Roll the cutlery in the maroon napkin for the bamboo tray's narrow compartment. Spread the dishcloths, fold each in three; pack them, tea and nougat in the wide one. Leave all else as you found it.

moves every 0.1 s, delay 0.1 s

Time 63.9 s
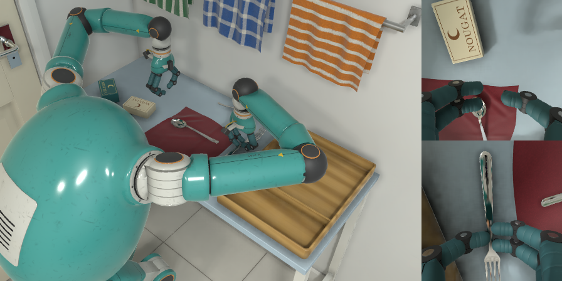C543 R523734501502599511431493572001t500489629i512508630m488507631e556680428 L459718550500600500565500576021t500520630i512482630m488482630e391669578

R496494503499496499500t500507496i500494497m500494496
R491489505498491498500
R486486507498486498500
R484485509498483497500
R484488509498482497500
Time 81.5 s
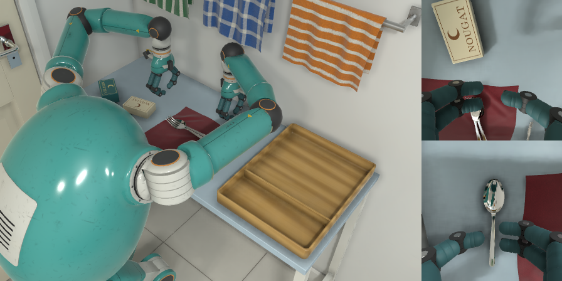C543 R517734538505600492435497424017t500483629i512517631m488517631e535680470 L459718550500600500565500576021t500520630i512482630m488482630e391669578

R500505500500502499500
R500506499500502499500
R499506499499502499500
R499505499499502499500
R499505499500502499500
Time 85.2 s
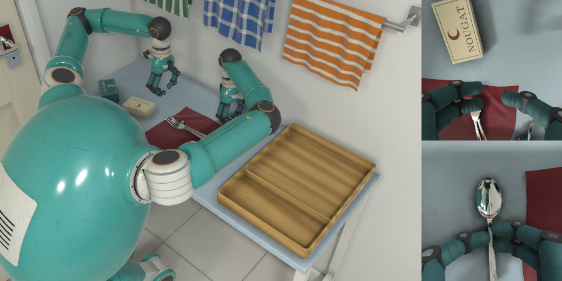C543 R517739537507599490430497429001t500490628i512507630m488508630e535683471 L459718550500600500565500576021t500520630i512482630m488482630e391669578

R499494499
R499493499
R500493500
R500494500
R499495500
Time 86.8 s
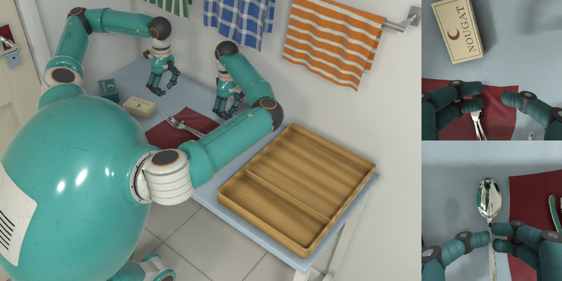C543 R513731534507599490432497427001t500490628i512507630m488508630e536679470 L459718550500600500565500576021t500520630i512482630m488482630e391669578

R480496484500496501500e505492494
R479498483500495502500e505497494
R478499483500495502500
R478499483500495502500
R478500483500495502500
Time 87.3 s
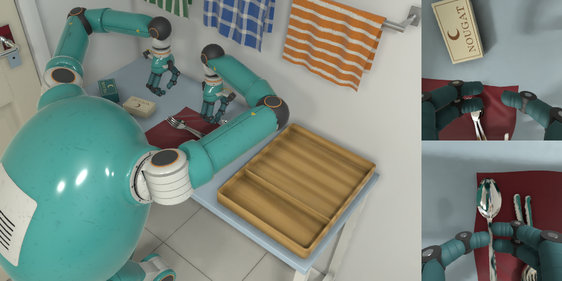C543 R502729525506599491439497421001t500490628i512507630m488508630e538675466 L459718550500600500565500576021t500520630i512482630m488482630e391669578

R481501485500496502500
R484503486500496502500
R488504489501497501500
R492504493501498501500
R496503496
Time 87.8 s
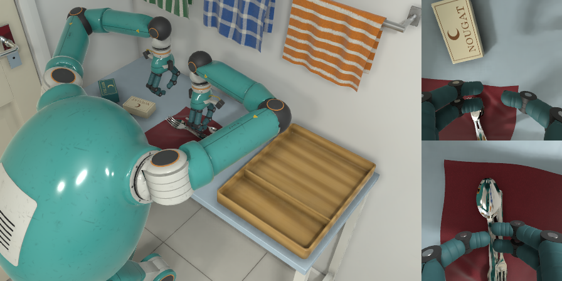C543 R492730517504600493445496416001t500490628i512507630m488508630e540676465 L459718550500600500565500576021t500520630i512482630m488482630e391669578

hold
hold
hold
R500501500
R500502501501500501500
R500504501501500502500
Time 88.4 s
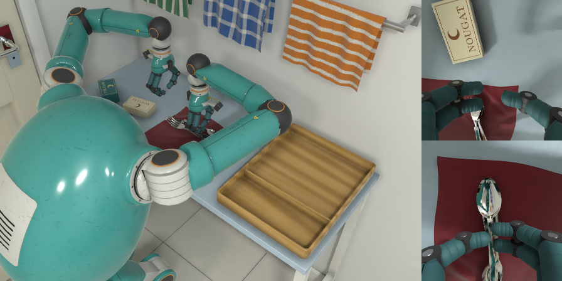C543 R491731516503600493446496416001t500490628i512507630m488508630e540677465 L459718550500600500565500576021t500520630i512482630m488482630e391669578

R500505500502500502500t500506498m500494497
R500505500502500503500
R500505500502500503500
R500505500502500502500
R500504500502500502500
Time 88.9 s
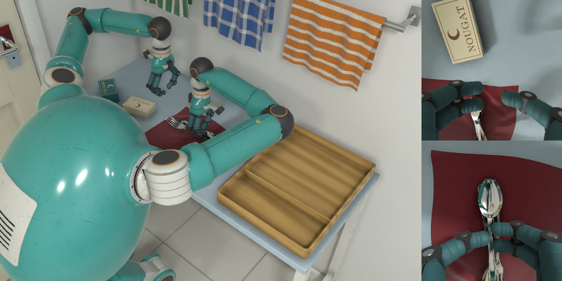C543 R491734516499600496446496416001t500489629i512507630m488508630e542679462 L459718550500600500565500576021t500520630i512482630m488482630e391669578

R500502500
R500501500
hold
hold
Rt500507496i500494497m500495498
Rt500503498i500497499m500497499
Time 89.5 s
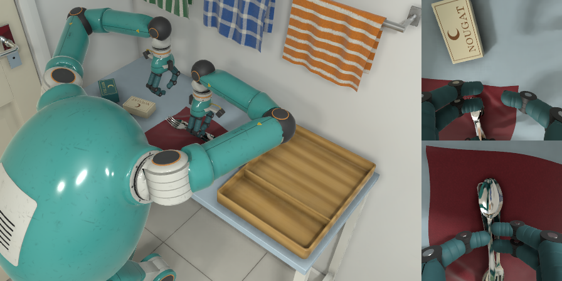C543 R491735516497600498446496416001t500489630i512507630m488507630e543681461 L459718550500600500565500576021t500520630i512482630m488482630e391669578

Rt500499500i500501500m500500499
Rt500498500i500502500m500501500
Rt500497500i500503500m500503500
Rt500496500i500504500m500504500
Rt500492500i500509500m500509500
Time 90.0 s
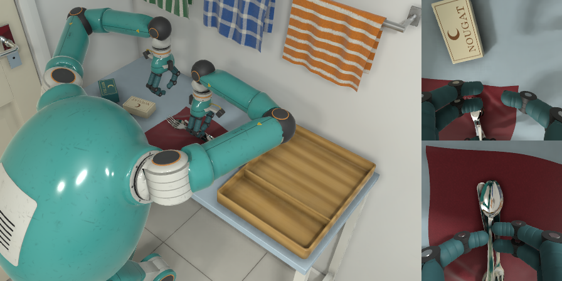C543 R491735516497600498446496416005t500487630i512509630m488509630e543681461 L459718550500600500565500576021t500520630i512482630m488482630e391669578

Ri500509500m500509500
hold
hold
hold
hold
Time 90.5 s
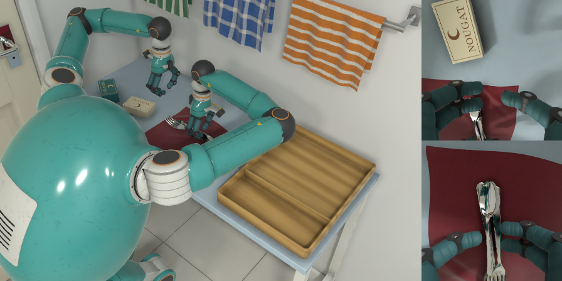C543 R490735516497600498446496416022t500479630i512519630m488519630e543681461 L459718550500600500565500576021t500520630i512482630m488482630e391669578

hold
hold
hold
R501493500 L504501498
R502485500500501500500 L508502495
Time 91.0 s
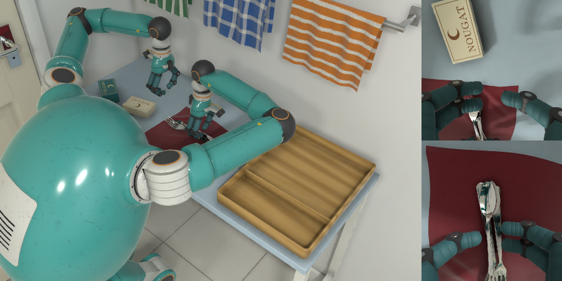C543 R490735516497600498446496416023t500479630i512519630m488519630e543681461 L459718550500600500565500576021t500520630i512482630m488482630e391669578

R504481499500503499500 L512503493
R507481498500504499500 L514504491
R513482497501505499500 L515504490
R520485495501506499500 L516504491
R523489495501505499500 L515504492
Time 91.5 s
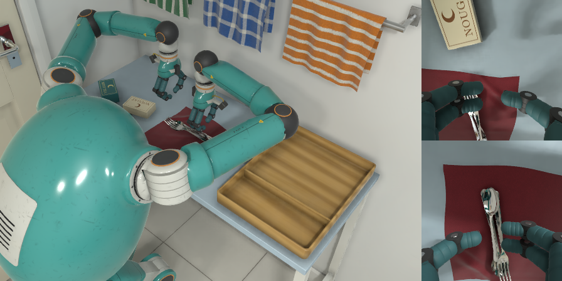C543 R494725516498600499441498419023t500479630i512519630m488519630e544675459 L466720546500600500565500576021t500520630i512482630m488482630e400671578

R524492495501504499500 L513504492
R521495496500504499500 L510503494
R516498497500503499500 L507502496
R509500498 L503501498
hold
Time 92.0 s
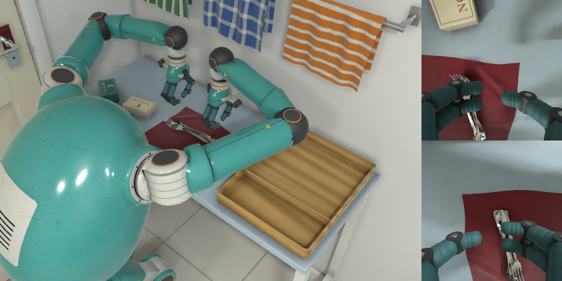C543 R506721513500600500435500424023t500479630i512519630m488519630e548673451 L472721542500600500565500576021t500520630i512482630m488482630e408673577

R500500500
hold
Rm500500501
Rt500494506i500506506m500506506
Rt500479515i500523516m500523516
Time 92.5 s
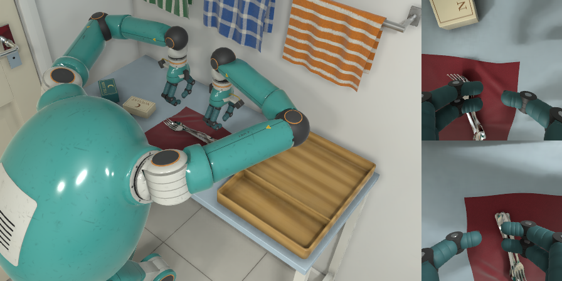C543 R507722513500600500435500424024t500479630i512519631m488519631e549673451 L473721542500600500565500576021t500520630i512482630m488482630e408673577

Rt500463517i500542517m500542517
Rt500456509i500547509m500546509
Rt500467502i500532501m500532501
Rt500481498i500516498m500516498
hold
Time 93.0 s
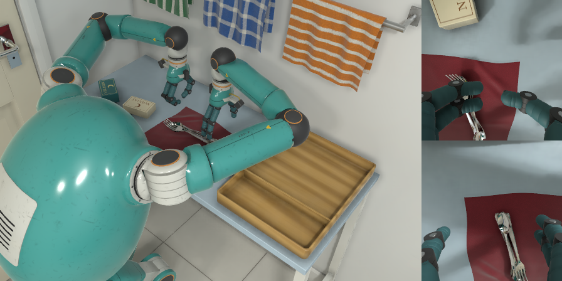C543 R506722513500600500435500424125t500429647i512571648m488570648e549673451 L473721542500600500565500576021t500520630i512482630m488482630e408673577

Rt500498499i500502499
Li500499500
Lt500506506i500493506m500493506
Lt500521515i500477515m500476515
Lt500538517i500458517m500457517
Lt500545509i500453509m500453509
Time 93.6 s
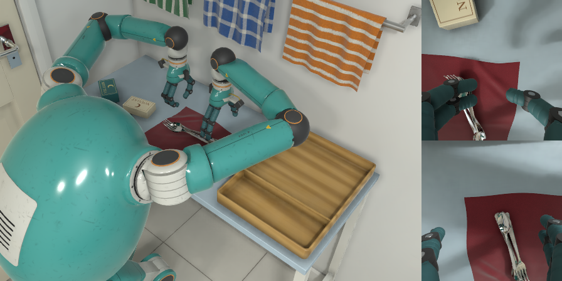C543 R506722513500600500435500424126t500425646i512574646m488574647e549673451 L473721542500600500565500576048t500533641i512468642m488467642e408673577

Lt500534501
Lt500519498i500484498m500484498
hold
hold
L501500500t500501500i500499500
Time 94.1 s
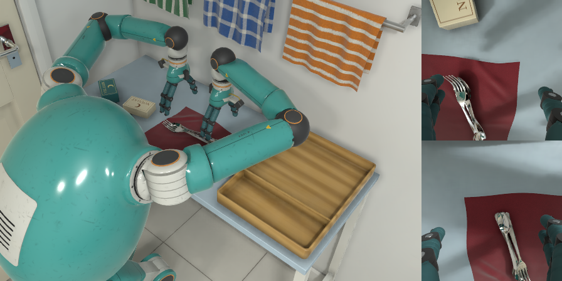C543 R506722513500600500435500424126t500425646i512574646m488574647e549673451 L473721542500600500565500576126t500575646i512427647m488426647e408673577

R502500501 L503500501 B499500501
R505500502500501500500 L505500502 B496500503
R508500502 L508500503500501500500 B493499505
R509499502500501500500 L511500504500502500500 B490499507
R511500502500502500500 L514500505500502500500 B488499509
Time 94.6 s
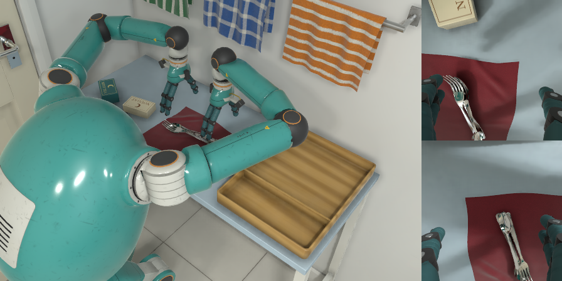C543 R507722513500600500435500424126t500425646i512574646m488574647e548673450 L473721542500600500565500576126t500575646i512426647m488426647e407673576

R513500504500502500500 L515500506500502500500 B487498510
R514500504500502500500 L516499506500502500500 B486498511
R516500503500503500500 L517499507500502500500 B486499511
R514500504 L516500507500502500500 B486499510
R513500505500502500500 L515501506500502500500 B487498510
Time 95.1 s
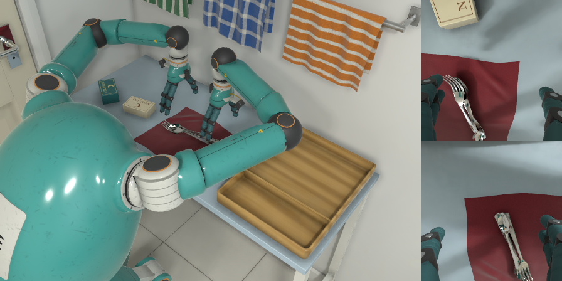C543 R507721513500600500435500424126t500425646i512574646m488574647e544673448 L473721542499600500565501576126t500575646i512426647m488426647e404674568

R511500503 L513501505501502499500 B489498509
R510500502501501500500 L511500504 B491499507
R507501502 L508500504500501500500 B493500505
R504501502500501500500 L505500503 B496500503
hold
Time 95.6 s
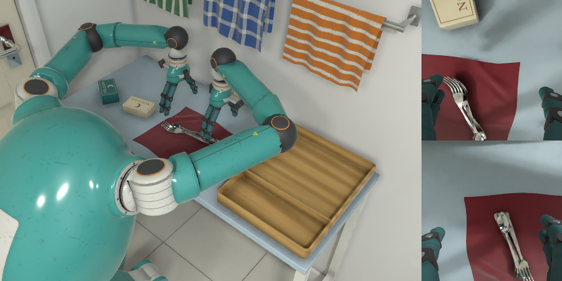C543 R506722513499600500435500424126t500425646i512574646m488574647e540673446 L472721542500600500565500576126t500575646i512426647m488426647e402675562

hold
R500500500
hold
hold
hold
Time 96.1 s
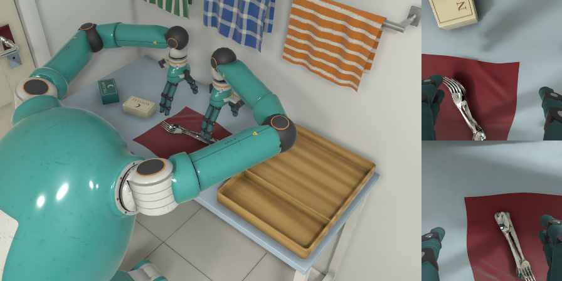C543 R506722513499600500435500424126t500425646i512574646m488574647e540673446 L473721542500600500565500576126t500575646i512426647m488426647e402675561

R503502501t500501500i500498500m500498500 L502502502t500498500i500502500m500502500
R505504502t500510500i500490500m500490500 L504504504t500490500i500510500m500510500
R507507503499500500500t500512500i500488500m500489500 L505507506t500488500i500512500m500512500
R509509504t500511499i500489500m500490499 L506509507499500501500t500490499i500511499m500511499
R508509503t500508499i500489500m500490499 L506510507t500492499i500511499m500510499
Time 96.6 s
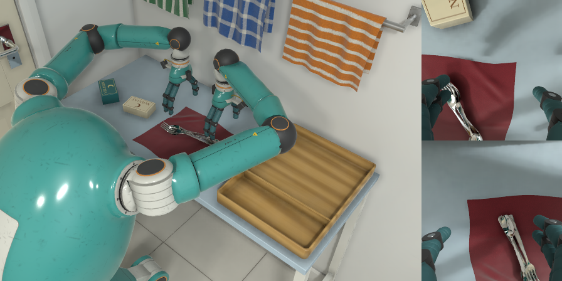C543 R509724514499600499435499424111t500436646i512563647m488564647e540674446 L474724544499600500565501576111t500565646i512437647m488437647e403676561

R506510503499500500500t500506500i500489500m500490500 L505510506t500494500i500511500m500511500
R505510503499500501500t500506500i500489500m500489500 L504511505t500494500i500512500m500512500
R504511502t500506500i500489500m500488500 L503511504t500494500i500513500m500512500
R504512501t500507500i500488500m500489500 L502511503499500500500t500493500i500512500m500512500
R503512501500500500500t500507500i500488500m500488500 L502512503t500492500i500512500m500512500
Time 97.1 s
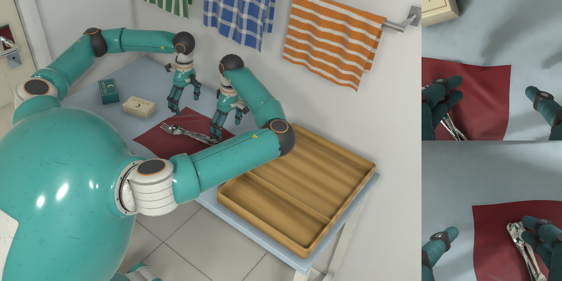C543 R512730515498600498435498424085t500446646i512547647m488547647e540677446 L477729547499600499565502576084t500555646i512454646m488454647e405679561

R502511501499500500500t500508500i500488500m500488500 L502512502t500491500i500512500m500512500
R502510501t500509500i500488500m500488500 L501510501500500501500t500491500i500512500m500512500
R501508500t500509500i500488500m500488500 L501508500t500491500i500512500m500512500
R500506500500500501500t500509500i500488500m500488500 L501506500t500491500i500512500m500512500
R500503500t500511500i500494500m500489500 Lt500489500i500505500m500505500
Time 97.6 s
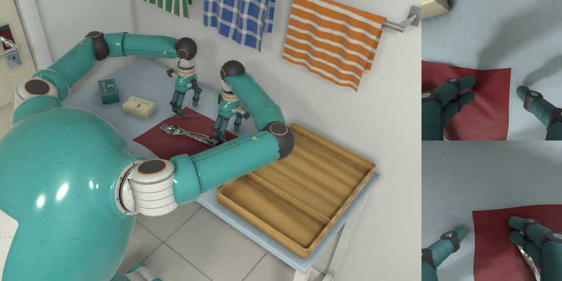C543 R513735516498600497435497424055t500458646i512529647m488530647e540680446 L477735547498600498565503576054t500542646i512471647m488471647e405681560

Rt500512500i500494500m500494500 L500501501t500488500i500505500m500505500
Rt500512500m500496500 Lt500488500i500503500m500504500
Rt500506500i500499500 Lt500494500i500501500m500501500
Rt500504499i500495499m500495499 L500500500499500500500t500496499i500505499m500505499
Rt500504500i500499500m500499500 Lt500496500i500501500m500501500
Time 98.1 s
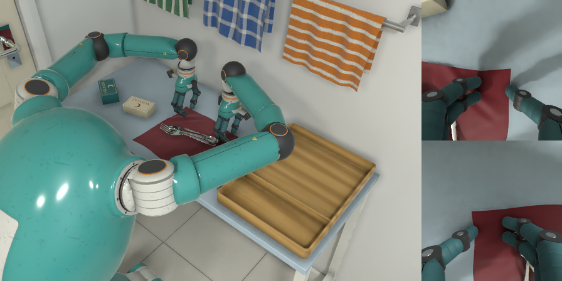C543 R513735516497600497435496424033t500472646i512522647m488521647e540681446 L478735548498600498565503576033t500527646i512478647m488478647e405682560

Rt500505499i500497499m500497499 Lt500495499i500502500m500503500
R500501500t500503500i500501500m500502500 L500501500t500497500i500499500m500499500
R500502500t500502500 L500502500t500497499i500502499m500502499
R500503500 L500503499t500499500i500499500m500499500
R500503500m500501500
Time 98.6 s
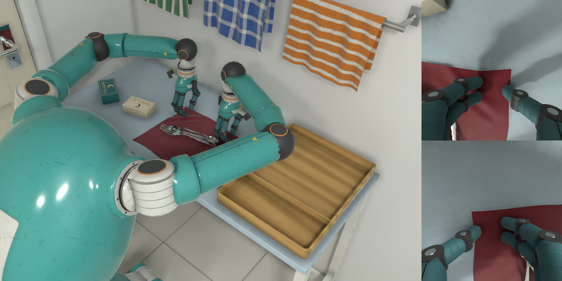C543 R513736516498600497435496424027t500477645i512521646m488521646e540681446 L478736548498600497565504576025t500522645i512480646m488480646e405682560

L500502500i500499501
L500503500
hold
Lt500501501
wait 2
Rt500504500i500496500m500495500 Lt500496501i500505500m500504501
R500503499 L499503500m500504500
Rt500504500i500495500 Lt500495500i500505500m500505500
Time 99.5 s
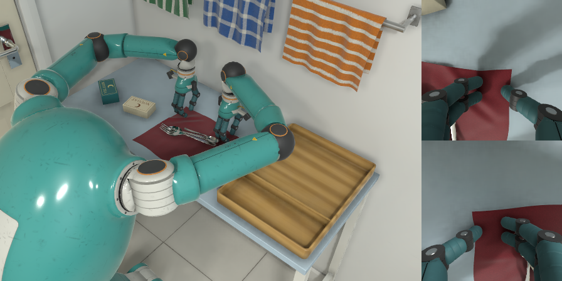C543 R513736516498600498435497424023t500479645i512520646m488519646e540681446 L478736548498600497565503576023t500520646i512481647m488480647e405682560

Rt500504500i500495500m500495500 L499503500t500495500i500506500m500506500
Rt500503501i500495500m500495500 Lt500495500i500505500
Rt500503501i500495500 Lt500495500i500506500m500505500
Rt500503501i500495500m500495500 Lt500495500i500506500m500506500
Rt500504500i500495500m500495500 Lt500496500i500506500m500506500
